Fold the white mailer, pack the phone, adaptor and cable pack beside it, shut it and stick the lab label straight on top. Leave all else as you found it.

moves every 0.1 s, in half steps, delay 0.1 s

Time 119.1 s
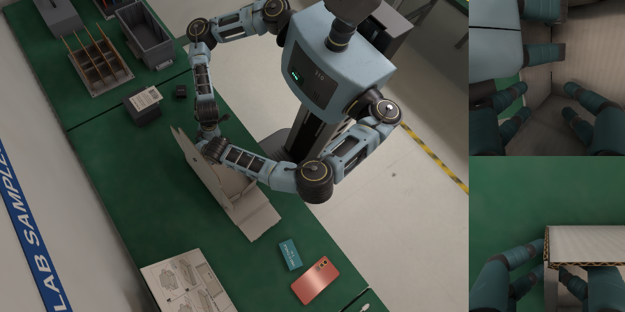C566 R481771384499600499561500421003t519494627i519513628m481512627r481494627e474709460 L472757364465587534551549429044t519528631i519469632m481471631r481528631e553682313

Rt500514493i500475487r500524485
Rm500478488 Li500518498
Rt500513494i500478489m500480490r500522487 Li500519498m500507498
Rt500511495i500481491m500483492r500519489
R500526500t500509496i500483492m500485493r500517491
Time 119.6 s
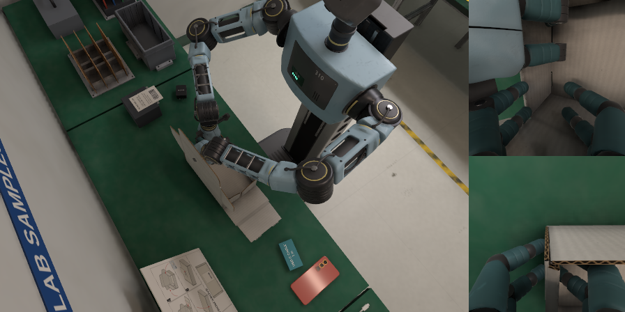C566 R481771384499600499561500421003t519494627i519513628m481513627r481494627e474709459 L472757365465587534551549429043t519528631i519470632m481472631r481528631e554683313

Rt500508497i500485494m500487495r500515493 Li500519497m500506499
R500526500t500507497i500486494m500488495r500514493 Li500520497m500505499
Rt500506498i500487495m500489496r500513494
R500526500m500490496r500512495
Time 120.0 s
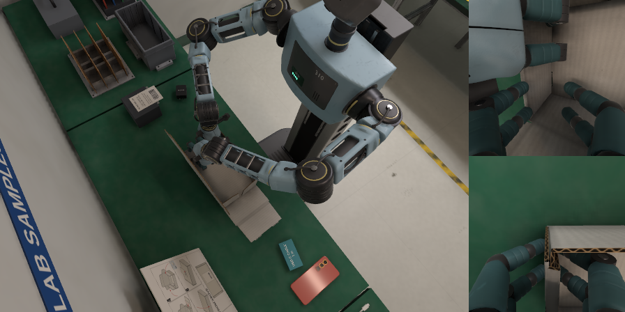C566 R481771384499600499561500421004t519493627i519513628m481513628r481493627e474709459 L471757365465587534551549429042t519528631i519470632m481473631r481528631e553683313

Rt500506498i500488496 Lm500504499
Rm500491497r500512495 Li500521497
Li500521496
Rt500506498i500489496r500512495 Lm500503500
R500520502499500496500
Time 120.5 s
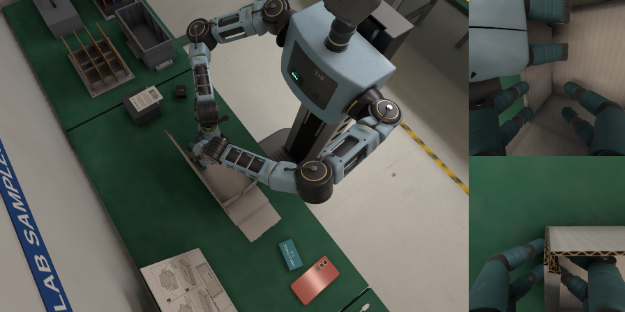C566 R481772384499600499561500421004t519493628i519513628m481513627r481493628e474709459 L471757365465587535551549429042t519528631i519470631m481473630r481528631e554683313

R500518502494500491500 L502526500490500494500i500522496m500502500
R500518502489498488500r500511495 L502526500486500491500
R500516502484498485500 L502522500480500486500m500501500
R500516502482498486500 L502520498476502483500
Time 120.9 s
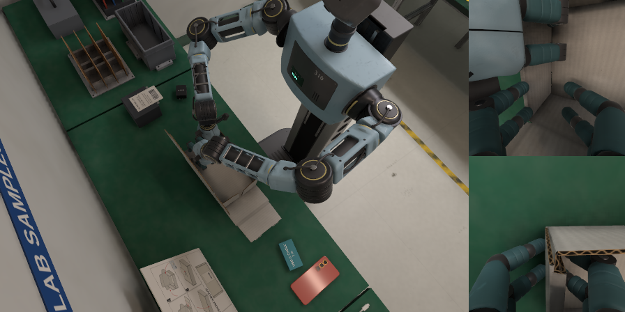C566 R481772384503600495562494421004t519493628i519513628m481513628r481493628e474709461 L471757365466588533552547428042t519528631i519470631m481474631r481528631e553682313

R500516500482500486500 L502520498473502480500i500522495
R500514500482500486500 L503520497471502480500i500523495
R500514500484500485500 L503520497469500480500m500500501
R502512500484500485500 L503520497469500480500m500499501
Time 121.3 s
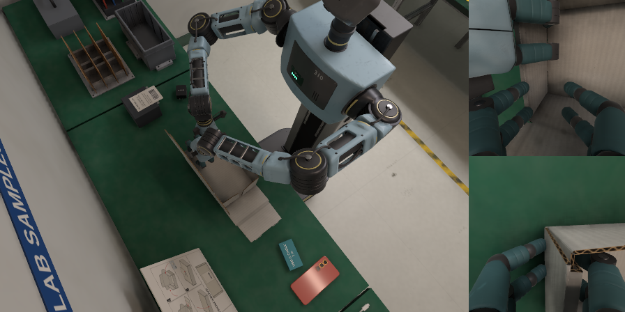C566 R481772384511598485561481423004t519494628i519514629m481514628r481494627e475710467 L471756365474594524555535424042t519528631i519470631m481474631r481528631e550679317

R502512500482500486500 L505520495471500480500
R502512500482500486500 L505520495471502480500m500499500
R502510500482500486500 L505520495471502480500i500524496
R502510498485500489500 L507520494472502484500m500499500
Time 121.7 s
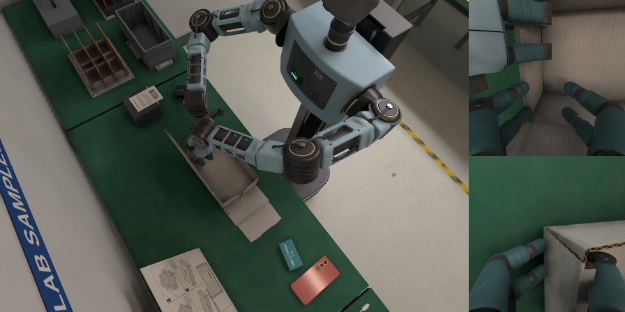C566 R481772384519595475558469425005t519494628i519515629m481515629r481494627e476710472 L471755365483598513558521421042t519528631i519470631m481473631r481528631e546677324

Rt500504498m500489495r500509497
hold
Li500527495
hold
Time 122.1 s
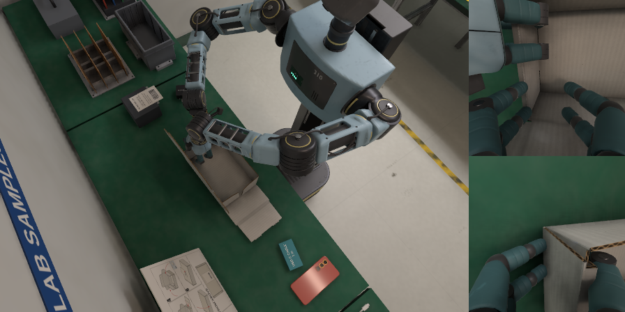C566 R481772384521594472557465426005t519493627i519514629m481515628r481494627e477710474 L471754365487599507559513420044t519528631i519469631m481472631r481528631e543676328

R503508497497498495500
Li500528494
Li500529494
hold
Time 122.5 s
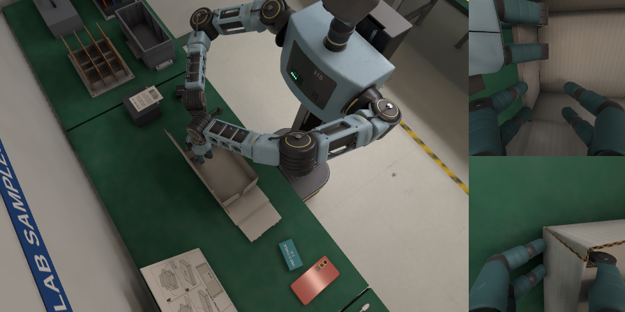C566 R481772384521594472558465426005t519493627i519514629m481514628r481493627e477710474 L471754365487599507559513420043t519528631i519469631m481472631r481528631e543676328

Rt500503499i500490496m500492497r500507497 Li500530494
R502504498t500501500i500497499m500497499r500502499 L509526488i500530493
R502500500t500499500i500501500m500501500r500499500 L511526485i500531493
R500494500t500497500i500503500m500503500r500497500
R498490500t500495500i500505500m500505500r500496500 Li500531492
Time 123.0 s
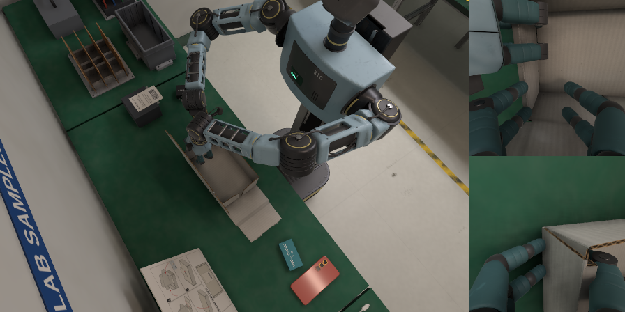C566 R481772384522593472558465426009t519491628i519516629m481516629r481492627e477710474 L471754365487599507558513420043t519528631i519469631m481472631r481528631e543676328

R495480497495500497500t500483502i500514501m500514501r500483502 Li500532492
R492468494495502495500t500483503i500516502m500517502r500483504e495484507 Li500532492
R494450493492502494500i500510501m500511502r500486503 Li500532492
R495436497492500494500i500502501m500502501
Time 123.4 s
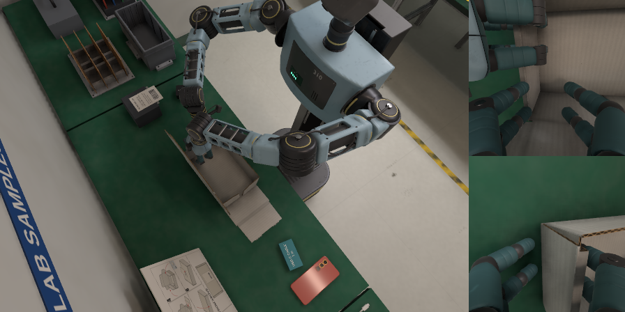C566 R480768384523592469557462427038t519476630i519529631m481530630r481477630e476709475 L471754365487599507558513420042t519528631i519470631m481472631r481528631e543675328

R495430503492500494500t500498501m500497501r500496501
R492434508495500495500i500497500m500497500
R496450517t500499500
R499468523502500500500i500499500 Li500532492
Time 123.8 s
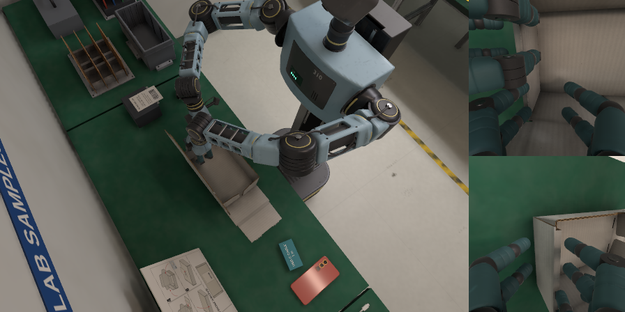C566 R479757385526590466555457429041t519472631i519529631m481529631r481472631e476705478 L471754365487599507558513420042t519528631i519470631m481472631r481528631e543675328

R499486523 Li500533491
R496498517
R496508509
R497516503
